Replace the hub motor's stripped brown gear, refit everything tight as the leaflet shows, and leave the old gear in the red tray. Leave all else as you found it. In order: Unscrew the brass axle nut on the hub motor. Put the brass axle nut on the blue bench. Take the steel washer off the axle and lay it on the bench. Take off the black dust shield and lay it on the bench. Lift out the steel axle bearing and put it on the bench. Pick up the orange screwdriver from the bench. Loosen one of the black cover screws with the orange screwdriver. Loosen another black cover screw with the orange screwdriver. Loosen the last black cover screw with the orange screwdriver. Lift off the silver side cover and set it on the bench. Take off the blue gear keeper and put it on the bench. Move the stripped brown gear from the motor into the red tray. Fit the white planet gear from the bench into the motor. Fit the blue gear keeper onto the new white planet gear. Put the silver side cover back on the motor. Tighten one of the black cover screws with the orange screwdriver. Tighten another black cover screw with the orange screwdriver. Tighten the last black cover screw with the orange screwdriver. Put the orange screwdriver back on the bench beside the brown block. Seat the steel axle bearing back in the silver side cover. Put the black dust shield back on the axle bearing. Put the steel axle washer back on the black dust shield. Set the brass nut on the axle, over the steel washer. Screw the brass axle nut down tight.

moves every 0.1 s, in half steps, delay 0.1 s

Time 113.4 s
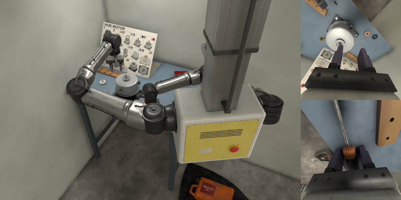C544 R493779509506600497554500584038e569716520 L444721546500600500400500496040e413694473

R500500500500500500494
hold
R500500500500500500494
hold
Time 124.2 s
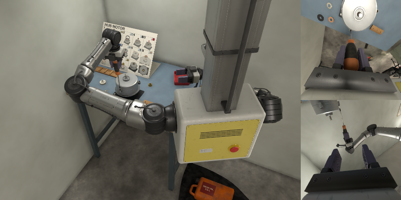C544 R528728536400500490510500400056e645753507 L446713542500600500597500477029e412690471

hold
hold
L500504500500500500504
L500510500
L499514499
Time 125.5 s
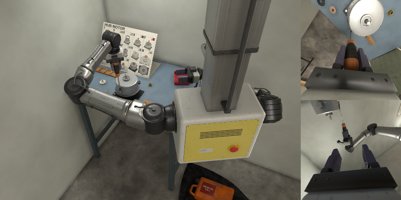C544 R528728536400500490510500400056e645753507 L445716542500600500591500541029e412691470

L500508497500378500500
L500506497500378500500
L500506497500378500500e498496496
L500506497500378500500
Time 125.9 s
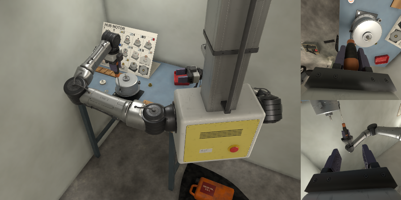C544 R528728536400500490510500400056e645753507 L444716542500600500526500596029e411691470

L500506497500378500500
L501506496500378500500
L503506497500378500500e498496496
L503506497500378500500
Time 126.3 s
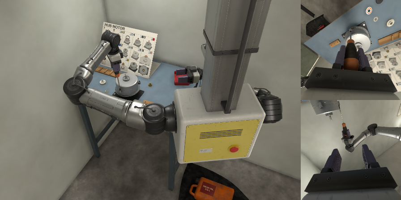C544 R528728536400500490510500400056e645753507 L444716541500600500443500582029e411691469

L503506497500380500500
L504506498500378500500
L504506498500378500500e498496496
L503506500500378500500
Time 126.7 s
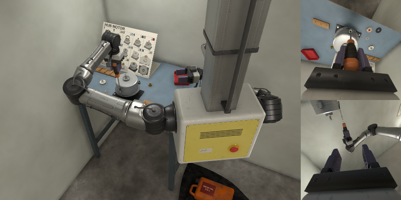C544 R528728536400500490510500400056e645753507 L445716540500600500400500508029e411690469

L503506500500380500500
L504506501499378501500
L503506503499378501500e501494501
L501506501500378500500
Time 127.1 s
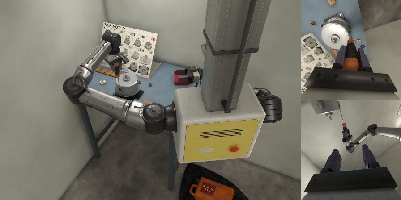C544 R528728536400500490510500400056e645753507 L446716541500600500429500429029e411689469

L501506501501378501500
L501506501501378501500
L500506503499378501500
L499506504500378500500e500498500
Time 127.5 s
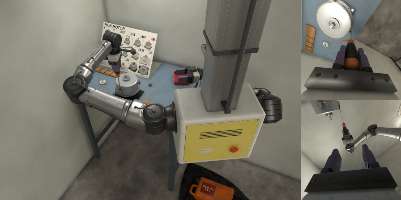C544 R528728536400500490510500400056e645753507 L446716541500600500520500402029e411689470

L500506503500386500500
L499506501500426500500
hold
hold
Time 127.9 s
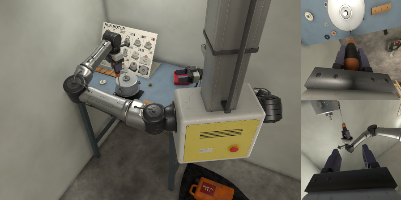C544 R528728536400500490510500400056e645753507 L446716542501600500568499426029e411689470

hold
L501498499500502503500
L503492500500512503500
L501490499500554500500
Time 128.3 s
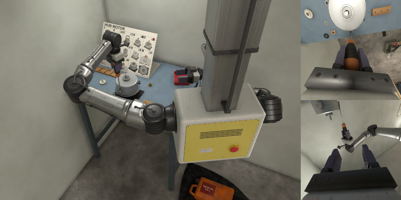C544 R529728536400500490510500400056e645753507 L446716542500600500565500424029e412689470

L500494497500596500500e500498500
L500498497500618500500
L501500496500624500500
L500500497500624500500e498500496
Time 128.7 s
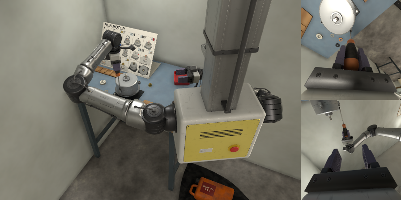C544 R529728536400500490510500400056e645753507 L446715541500600500482500402029e411689470

L497500497500622500500
L497498497500624500500
L497500497500624500500
L497500497500624500500e500500500
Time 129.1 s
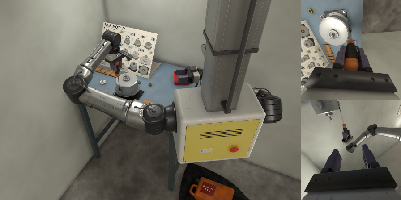C544 R528728536400500490510500400056e645753507 L446715540500600500418500443029e411690469

L496500499500624500500
L496498502501622501500
L496500502501622501500e500500500
L497500503500624500500
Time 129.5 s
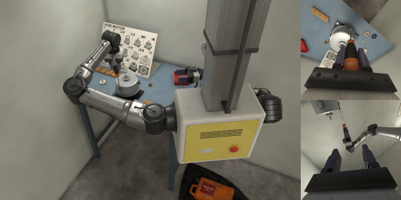C544 R529728536400500490510500400056e645753507 L445715540500600500404500528029e411690469

L497500503500624500500
L497498503500624500500
L499500501500626500500e500500500
L500500503500624500500
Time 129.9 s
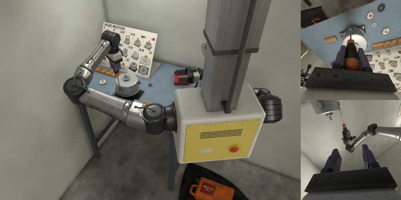C544 R529728536400500490510500400056e645753507 L444715541500600500462500593029e411691469

L499498504501624501500
L502500504501624501500
L502500504500620500500e500498500
L501500501500602500500
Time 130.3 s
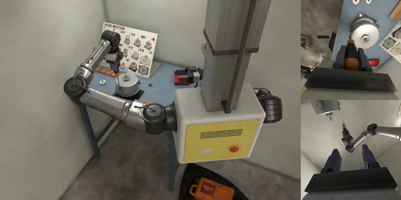C544 R529728536400500490510500400056e645753507 L444715542500600500548500588029e411691470

L501500501500578500500
L501506501500546500500
L500512500500508500500
L499510499500454500500
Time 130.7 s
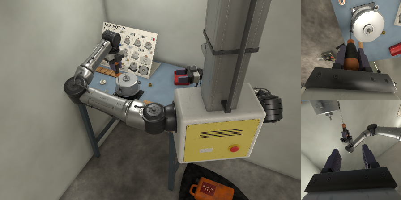C544 R529728536400500490510500400056e645753507 L445716542500600500575500566029e411691470

L499504499500408500500
L499504499500384500500e498498496
L500504497500380500500
L500504497500378500500
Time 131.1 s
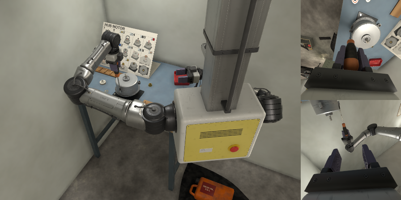C544 R528728536400500490510500400056e645753507 L444716541500600500512500599029e411691470

L501504496500378500500e497496492
L501504496500378500500
L501504496500378500500
L503504497500378500500
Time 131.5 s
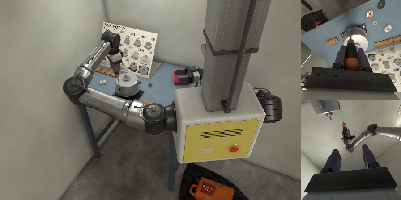C544 R528728536400500490510500400056e645753507 L444716541500600500432500573029e411691469

L503504497500380500500
L504504498500378500500e498498496
L503504500500378500500
L503504500500378500500
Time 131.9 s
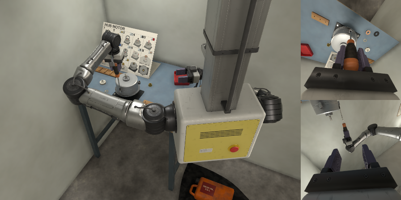C544 R528728536400500490510500400056e645753507 L445716540501600500401500485029e411690469

L503504500500378500500e500498500
L504504501501380501500
L503504503500380500500
L503504503500378500500e501494501
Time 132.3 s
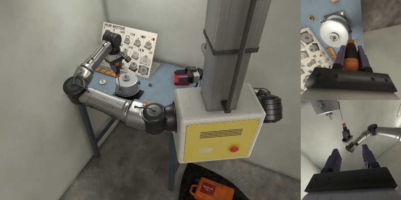C544 R528728536400500490510500400056e645753507 L446716541500600500438500421029e411690469

L500504503500378500500
L500506503500380500500
L500506503500378500500
L500506503500378500500e500498500
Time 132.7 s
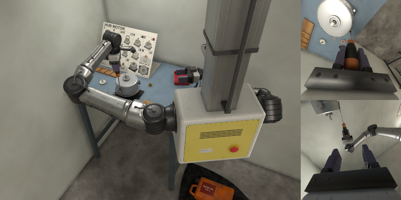C544 R528728536400500490510500400056e645753507 L446716541501600500520500402029e411689470

L500506503500386500500
L500506500501428501500
L500506500501472501500
L500506500500492500500
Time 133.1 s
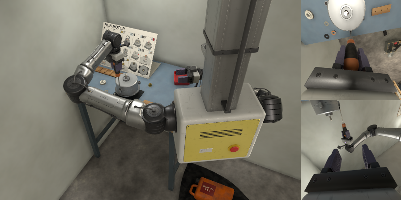C544 R528728536400500490510500400056e645753507 L446716542500600500567500426029e411689470

hold
hold
L500498500500502500500
L501492499500512500500
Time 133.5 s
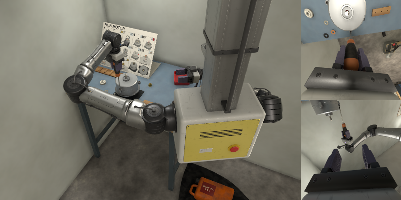C544 R528728536400500490510500400056e645753507 L446716542501600500568500427029e411689470

L501490499501554501500
L501494499501598501500e501494501
L500498497499618501500
L501498496500622500500
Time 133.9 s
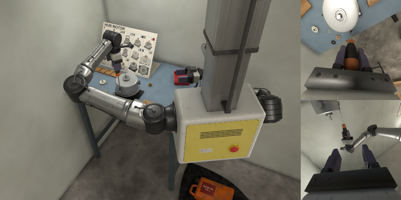C544 R528728536400500490510500400056e645753507 L446715541500600500505500400029e412688470

L501500496500622500500
L498500496500624500500e498498496
L497500497499624501500
L496498499500624500500
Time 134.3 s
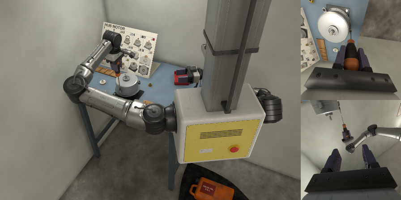C544 R528728536400500490510500400056e645753507 L446715540500600500425500434029e411689469

L496500499500624500500
L496500499500624500500
L496500499500624500500e500498500
L496500502500624500500
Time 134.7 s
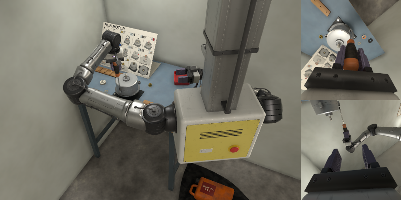C544 R529728536400500490510500400056e645753507 L445715540500600500400500506029e411690469

L496500502500624500500
L497500503500624500500
L497500503501624501500
L499500504501624501500e500500500
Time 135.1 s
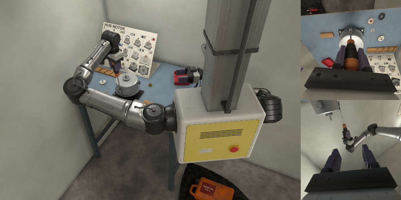C544 R529728536400500490510500400056e645753507 L444715541500600500442500582029e411691469

L500498503500624500500
L500498503500624500500
L502500504500624500500e502502504
L502502504500620500500
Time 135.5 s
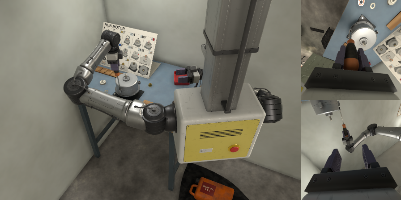C544 R529728536400500490510500400056e645753507 L444715541500600500528500596029e411691470

L502500504501602501500
L501500501501578501500
L500506500500544500500
L500512500500508500500
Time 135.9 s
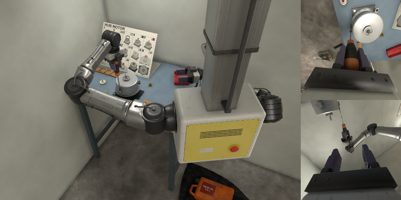C544 R529728536400500490510500400056e645753507 L445715542500600500576500565029e412692471

L499510499500454500500e498498496
L499504499500408500500e498494496
L497504497500386500500
L498504496500380500500
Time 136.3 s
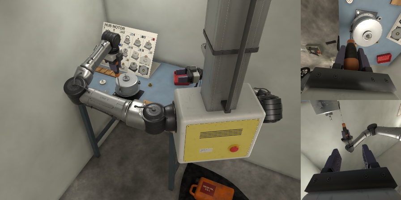C544 R528728536400500490510500400056e645753507 L444716542500600500533500594029e411691470

L500504497500380500500e498496496
L501504496500378500500
L501504496500378500500
L503504497500378500500
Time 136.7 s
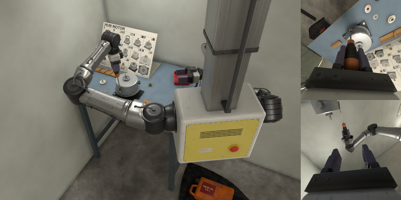C544 R528728536400500490510500400056e645753507 L444716541500600500441500581029e411691469

L503504497500378500500e500494497
L504504498500378500500
L504504498500378500500
L504504498500378500500
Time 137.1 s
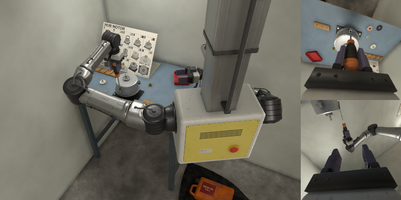C544 R528728536400500490510500400056e645753507 L445716540500600500402500518029e411690469

L503504500500378500500
L503504500500380500500e500496500
L503504500500378500500
L503504503501378501500
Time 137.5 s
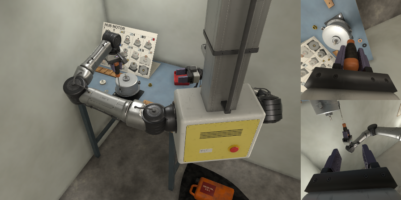C544 R528728536400500490510500400056e645753507 L446716541500600500430500428029e411690469

L503504503500378500500
L500504503500378500500e501494501
L500506503500378500500
L500506503500380500500
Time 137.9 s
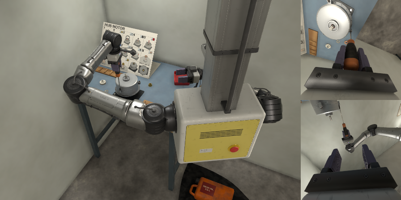C544 R528728536400500490510500400056e645753507 L446716541501600500499500400029e411689470

L500506503501380501500
L500506503500386500500
L499506501500426500500e500496500
hold
